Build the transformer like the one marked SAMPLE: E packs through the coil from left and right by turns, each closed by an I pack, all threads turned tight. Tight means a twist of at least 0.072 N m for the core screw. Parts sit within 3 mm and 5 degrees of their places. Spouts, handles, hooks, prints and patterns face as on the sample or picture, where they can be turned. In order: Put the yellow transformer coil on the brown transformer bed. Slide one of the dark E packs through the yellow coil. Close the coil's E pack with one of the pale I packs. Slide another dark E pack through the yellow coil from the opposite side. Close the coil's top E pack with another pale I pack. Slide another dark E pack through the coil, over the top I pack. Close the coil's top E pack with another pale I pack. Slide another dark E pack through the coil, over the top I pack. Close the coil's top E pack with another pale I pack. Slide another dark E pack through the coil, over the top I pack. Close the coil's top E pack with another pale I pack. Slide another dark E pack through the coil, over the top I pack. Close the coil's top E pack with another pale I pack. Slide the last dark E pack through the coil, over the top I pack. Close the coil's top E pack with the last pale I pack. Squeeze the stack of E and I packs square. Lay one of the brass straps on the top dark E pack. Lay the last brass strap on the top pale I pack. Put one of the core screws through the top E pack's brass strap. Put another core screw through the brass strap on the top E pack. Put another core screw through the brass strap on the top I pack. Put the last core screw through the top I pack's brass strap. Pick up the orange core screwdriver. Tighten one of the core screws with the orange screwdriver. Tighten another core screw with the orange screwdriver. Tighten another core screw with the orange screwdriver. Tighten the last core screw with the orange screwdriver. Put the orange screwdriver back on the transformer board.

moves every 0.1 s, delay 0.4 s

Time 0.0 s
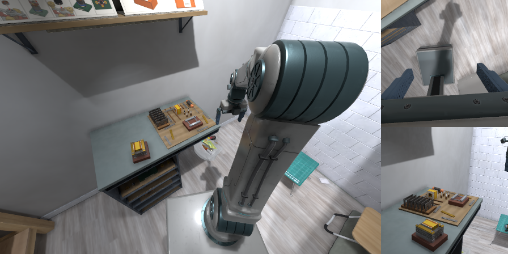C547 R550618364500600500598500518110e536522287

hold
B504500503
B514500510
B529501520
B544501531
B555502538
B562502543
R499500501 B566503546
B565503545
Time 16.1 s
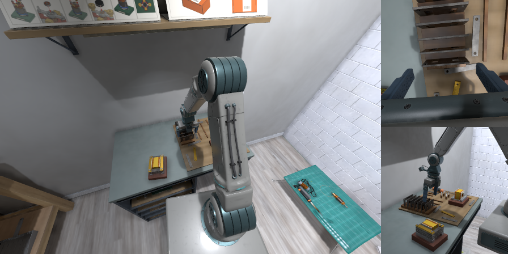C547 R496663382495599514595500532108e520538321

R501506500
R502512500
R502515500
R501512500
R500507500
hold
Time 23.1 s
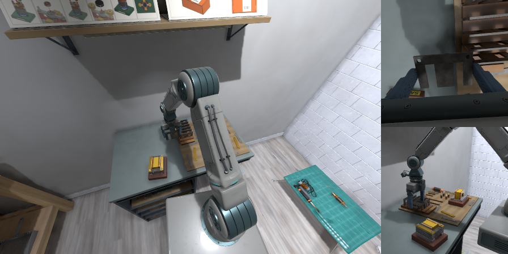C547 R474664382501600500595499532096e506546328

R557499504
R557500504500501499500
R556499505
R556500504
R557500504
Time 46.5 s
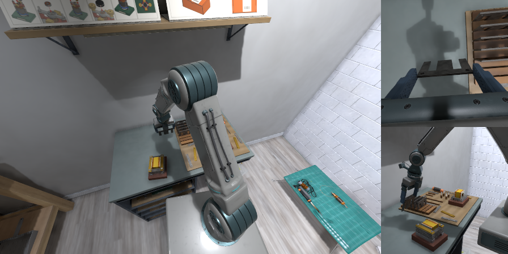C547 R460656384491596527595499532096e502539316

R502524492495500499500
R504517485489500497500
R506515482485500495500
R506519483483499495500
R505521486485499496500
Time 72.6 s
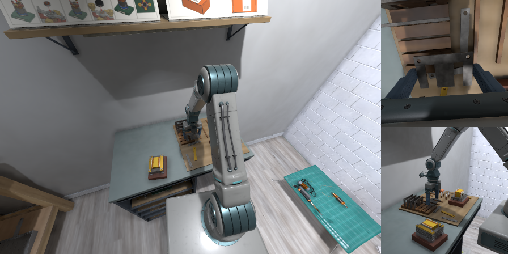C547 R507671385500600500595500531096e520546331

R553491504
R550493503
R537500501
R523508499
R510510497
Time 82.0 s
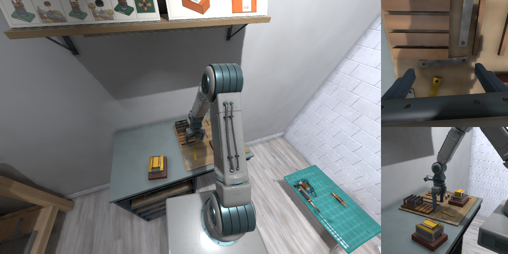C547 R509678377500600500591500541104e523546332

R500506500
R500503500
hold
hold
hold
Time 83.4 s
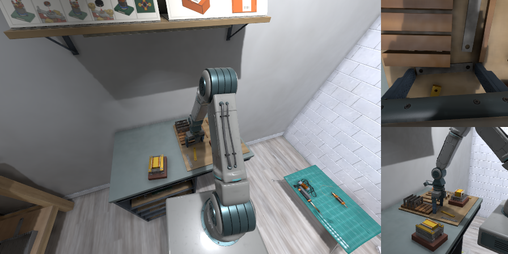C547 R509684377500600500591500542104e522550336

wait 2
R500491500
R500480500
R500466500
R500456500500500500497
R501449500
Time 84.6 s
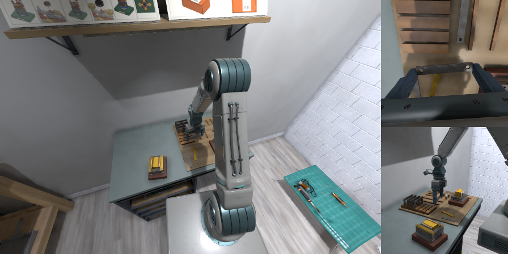C547 R509664377500600500591500542096e524540325

R551498484499504500500
R552500484499504500500
R552500484500504500500
R552502484500504499500
R549509485500503499500
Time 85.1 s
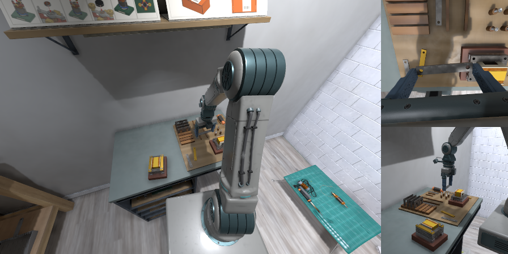C547 R525650372500600500593500537096e532530311

R543520486500503500500
R528531491
R513536496
R502532500
R499522500
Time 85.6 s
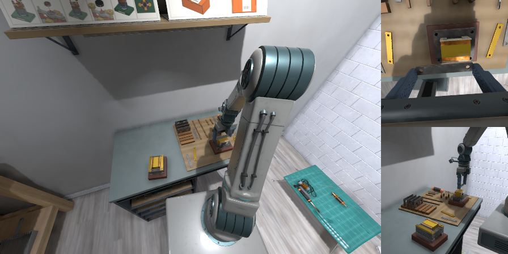C547 R551652364500600500595500532096e541528306

R499511500
hold
R500500500
hold
hold
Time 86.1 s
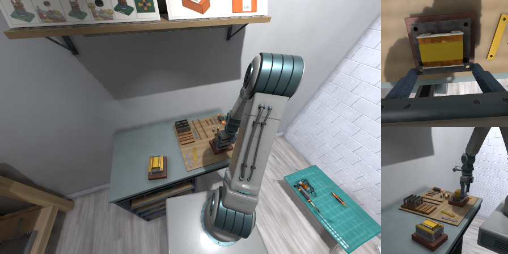C547 R556667362500600500595500530096e546534316

R500504501
R499509501
R499510501
R499507501
hold
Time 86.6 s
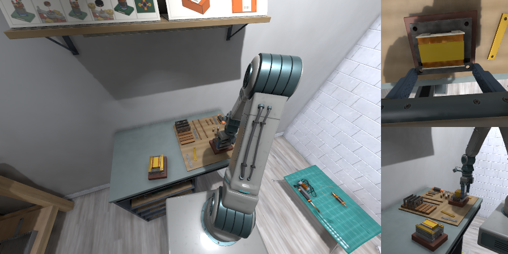C547 R556668362500600500595500530096e546535317

R500500501
hold
hold
hold
R500500500500500500508
hold
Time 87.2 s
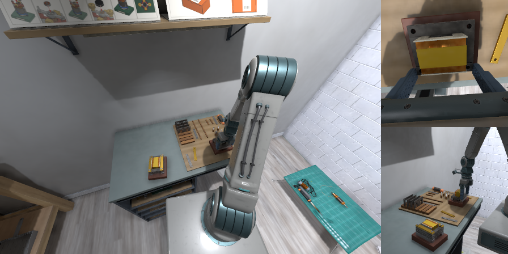C547 R556670363500600500595500530096e547537320

hold
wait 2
R500490500500500500504
R499478501
R492467505
R481465510
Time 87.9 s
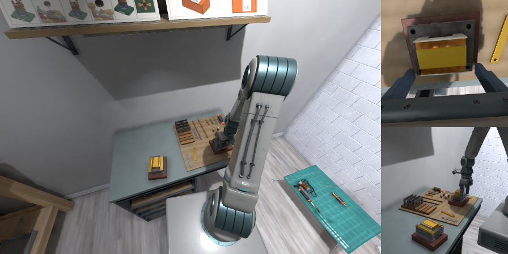C547 R556670363500600500595500530104e547537320

R467477519
R456492526
R451504530
R450507531
R450507530500499500500
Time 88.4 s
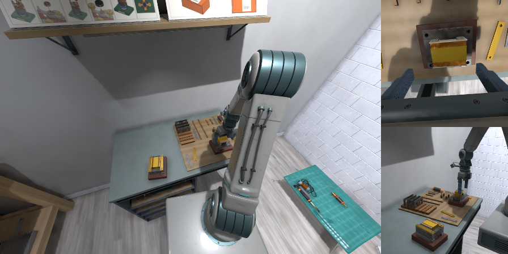C547 R551658366500600500595500530108e543532312

R450507529
R450507530
R451507530
R451507530
R451507528
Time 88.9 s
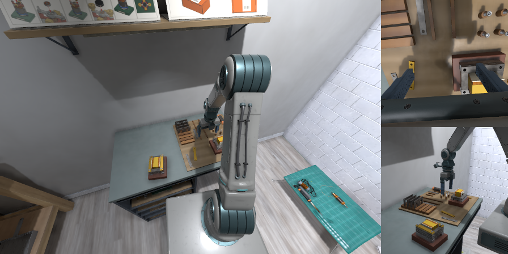C547 R524660382500600500595500531108e530538323

R455506526500499501500
R460505524
R470504519
R478503514
R488502507
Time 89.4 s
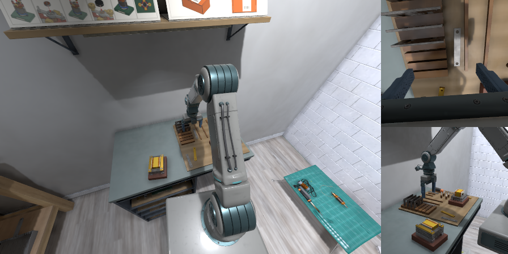C547 R501663395501600499595500531108e520546331

hold
R500500500
hold
hold
R500506500501500500500
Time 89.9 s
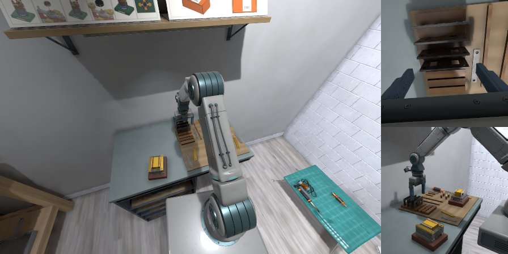C547 R489664402500600499595500532108e513553337

R500511500
R499514499
R500512500
R500507500
R501503500
hold
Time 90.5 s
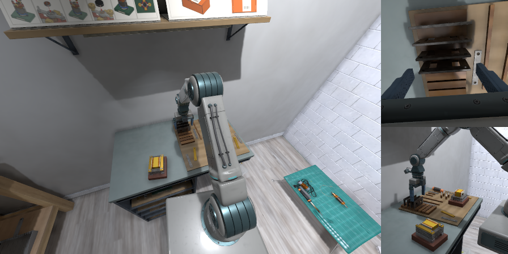C547 R489667403500600500595500532108e513554338

hold
hold
R500500500500500500486
hold
hold
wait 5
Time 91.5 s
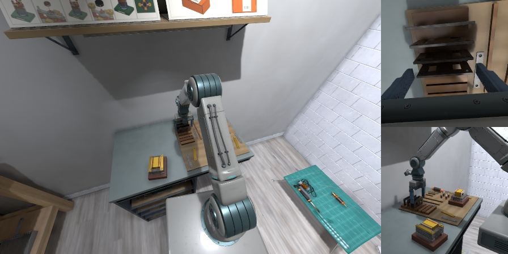C547 R489670403500600500595500532108e512556339

hold
R500495500500500500497
R500489500
R500480500
R498476499
R489480494503500501500
R477489487506500502500
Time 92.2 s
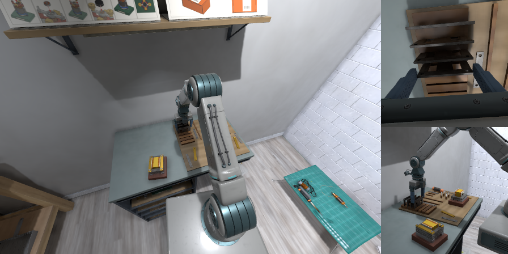C547 R489669402500600500595500532096e512556339

R465498478509500503500
R457503474511500503500
R453506472512500504500
R453507473512500504500
R459510475510500504500
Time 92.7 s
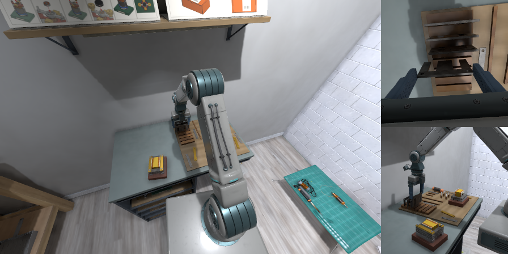C547 R481661398497600508595500532096e510548331

R467515479508500503500
R481522488
R494526493500500500500
R503523492494500498500
R507516486488500496500
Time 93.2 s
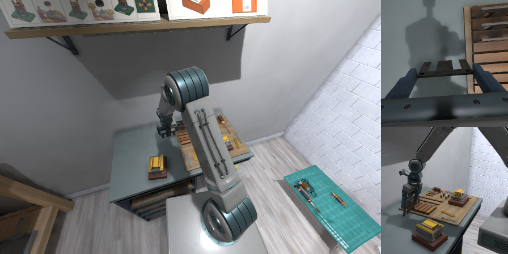C547 R460666385491596526595500532096e496545320

R506514482484500495500
R505517483483500495500
R504520487487500497500
R503521490491500498500
R502519494495500499500
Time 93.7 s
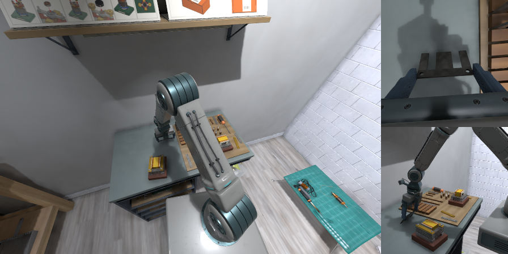C547 R460675380495598517595499532096e493549324

R501515497
R500509499
hold
hold
R500500500500500500510
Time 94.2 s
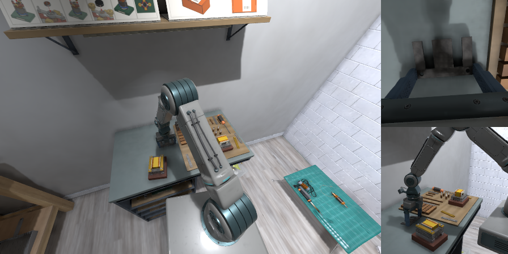C547 R461685375500600500595500532096e493556331

R500500500500500500505
hold
hold
hold
R498500505
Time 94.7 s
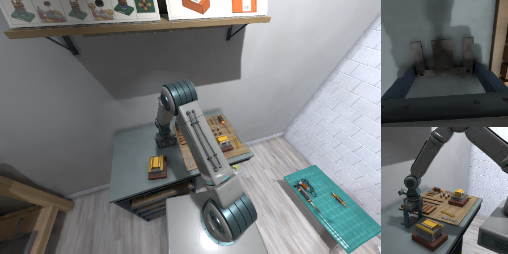C547 R461686375500600500595500532106e492558332

R497500510
R496500512
R497500511
R498500507
hold
hold
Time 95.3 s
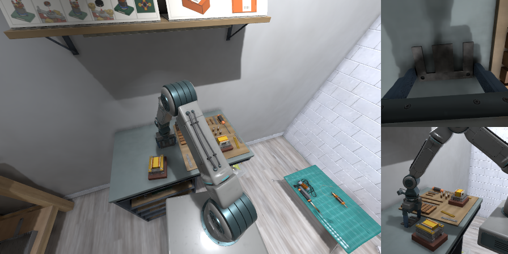C547 R460686378500600500595500532101e492559333

hold
R500500500500500500493
hold
hold
hold
hold
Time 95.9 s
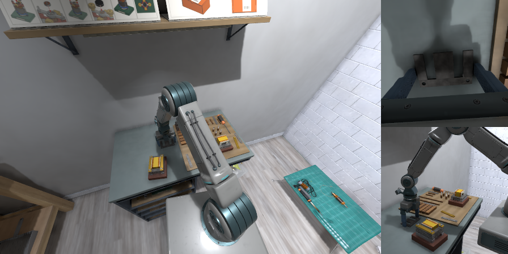C547 R460686380500600500595500532101e492560334

hold
R500490500
R500478500
R500461500
R501451499
R505445499
R512449497
R529466494
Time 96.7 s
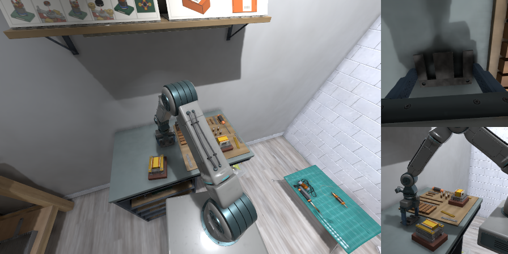C547 R460681380500600500595500532096e494556331

R546484490
R556495487
R557497486
R556497486
R556497486
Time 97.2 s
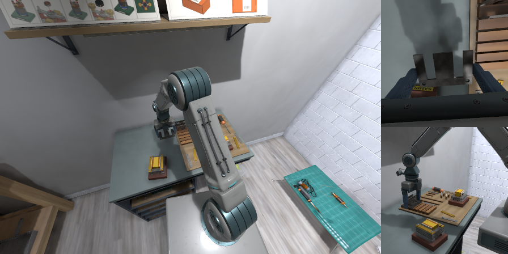C547 R465659378500600501595500532096e502544323

R557497487
R557497486500501499500
R556497486
R556497486
R556497487
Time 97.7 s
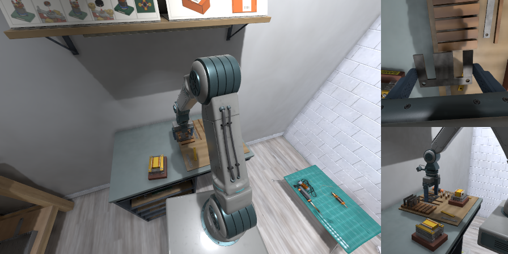C547 R496657371500600500595500532096e519534315

R557497487
R556497487
R557497486
R557497486
R554499486
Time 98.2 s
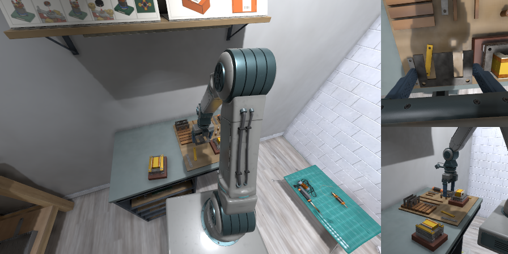C547 R521656365500600500595500531096e529530310

R543511489500501500500
R531523493
R516530497
R506528500
R499519503
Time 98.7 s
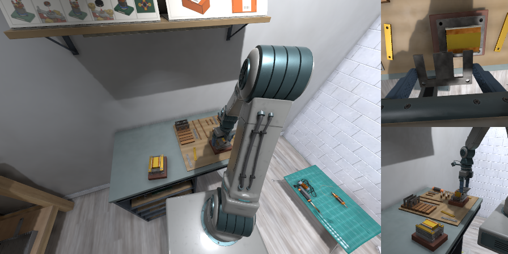C547 R549655358500600500595500531096e540528305

R497510506
R498503505
hold
hold
R500500500
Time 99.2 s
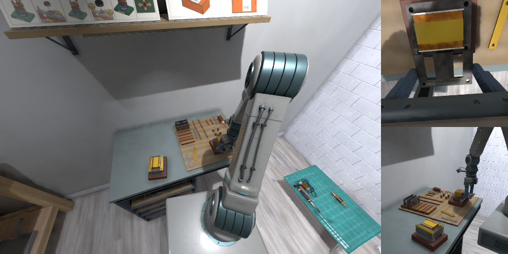C547 R557668357500600500595500530096e546534315

R500501501
hold
hold
hold
R498499505
R496499512
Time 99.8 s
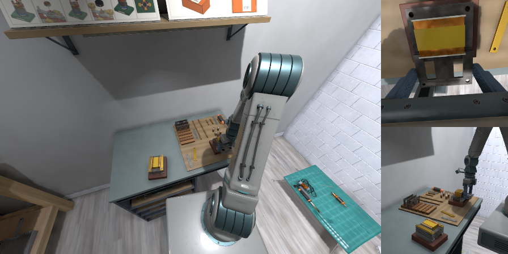C547 R557669358500600500595500530096e546534316

R494500518
R494500520
R494501519
R495501516
R497501512
R498501508
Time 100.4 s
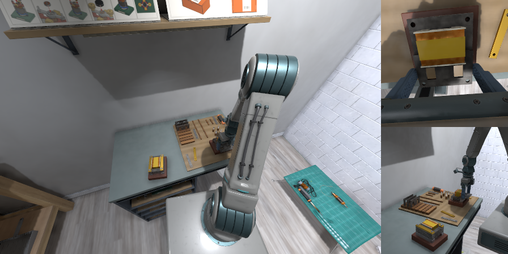C547 R556669362500600500595500530096e545535318

R499501504
R499500501500500500497
hold
hold
hold
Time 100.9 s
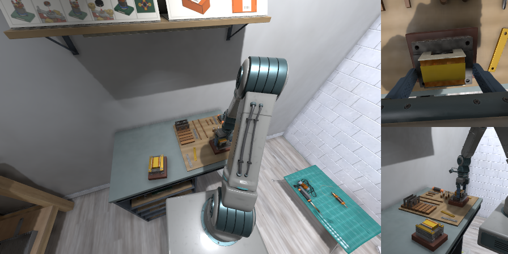C547 R554669369500600500595500530096e544538322

hold
hold
hold
R500500500500500500508
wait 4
R500490500
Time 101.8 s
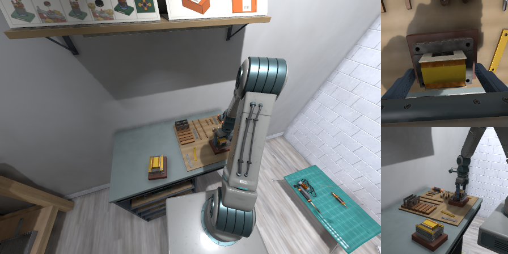C547 R553669369500600500595500530104e544538322

R501479500
R503465501500497500500
R506461503500493500500
R510470507500487500500
R513485508500483500500
R515497509499480500500
R515502509500480500500
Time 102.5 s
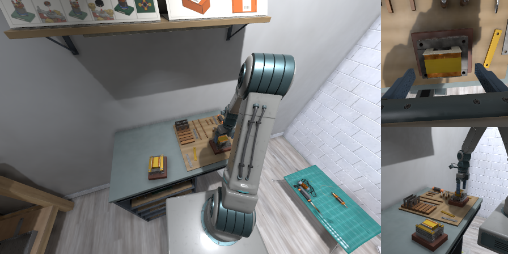C547 R554660370500600500595500533104e543535317

R515505509500480500500
R515506509500480500500
R515507509500480500500
R515508509500480500500
R515508509500480500500
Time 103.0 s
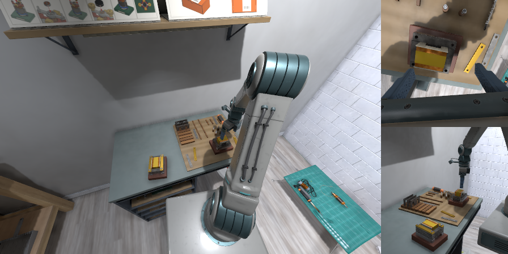C547 R562655374500600500578500563104e548534315

R516507510500480500500
R516507509501481500500
R516507509501481499500
R515508509500480499500
R515507510500480500500
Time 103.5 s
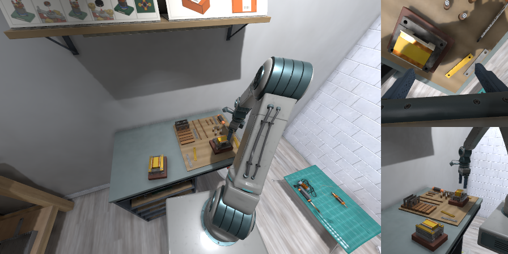C547 R569659379500600499551501586104e556538319

R515508509500480500500
R516507508501481500500
R515507509500480500500
R515507509500480500500
R515509509500480500500
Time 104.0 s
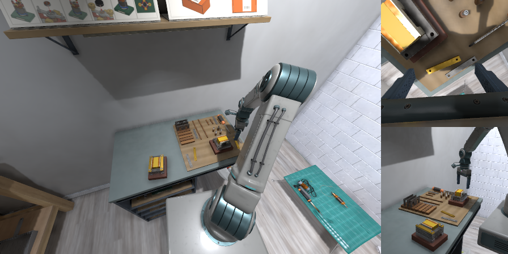C547 R576662383500600499522501597104e562542322

R515511509501481500500
R513515508501482500500
R512520507500485499500
R507521505500491500500
R502519502
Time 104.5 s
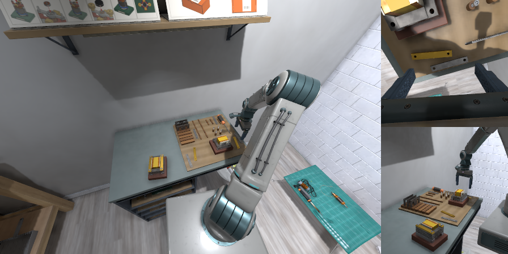C547 R585667388500600499484501599104e571550325

R500511500
hold
hold
R500500500
hold
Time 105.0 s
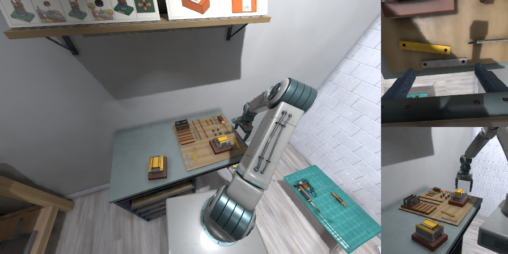C547 R588675390500600499470501595104e576556328

R499503500
R498508499
R498513499
R499514499500501500500
R500513500
R500512500
R500509500
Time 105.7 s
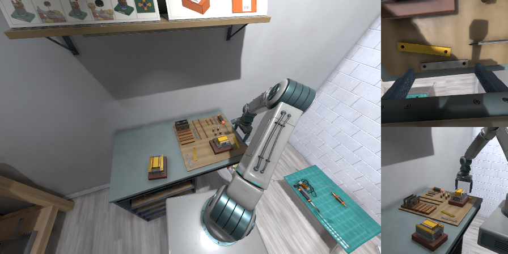C547 R588677390500600500470500595104e576557329

hold
hold
hold
R500500500500500500490
hold
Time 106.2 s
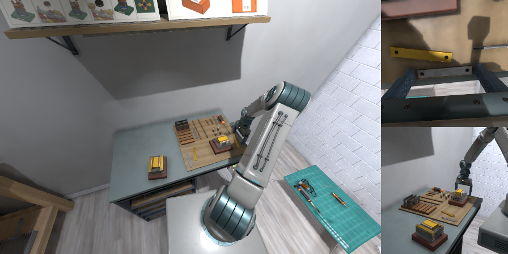C547 R587683390500600500471501596104e577561332

hold
hold
hold
hold
R500490500
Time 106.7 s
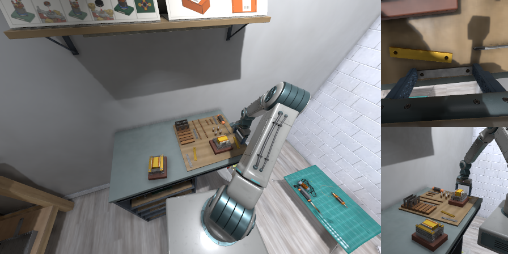C547 R587683390500600500471500596096e577561332

R500478500
R499461500500501499500
R497453499500504499500
R491456498500510500500
R486467496500516501500
R483479496499520501500
R483486496499521500500
R483492496499520500500
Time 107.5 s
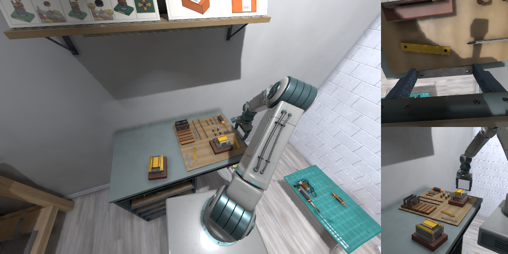C547 R587670390501600500473500596096e574553327

R483494496500520500500
R483496496500520500500
R483496496500520500500
R483496496500520500500
R483496495500520500500
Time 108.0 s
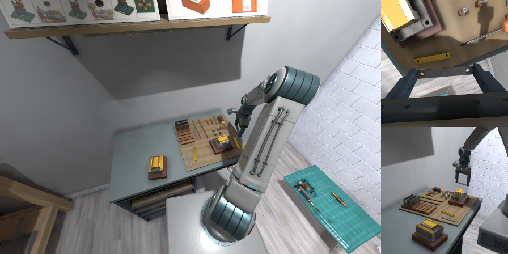C547 R579659388501600499505501600096e565545323

R483496496500520500500
R483496496500520501500
R483496496500521501500
R483496496499520500500
R483496496499520500500
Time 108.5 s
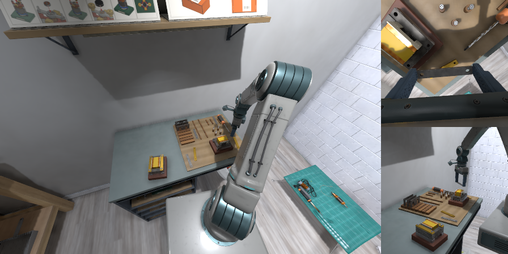C547 R570657385501600500543500590096e556540321

R483497496500520500500
R483497495500520500500
R483497495500520500500
R483499496500520500500
R483502496500520500500
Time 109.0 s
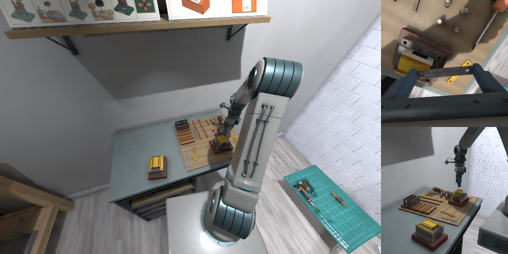C547 R562655384500600499569501572096e550538321

R485508497500518500500
R487515497500515500500
R493520498
R497519500500503501500
R500513500
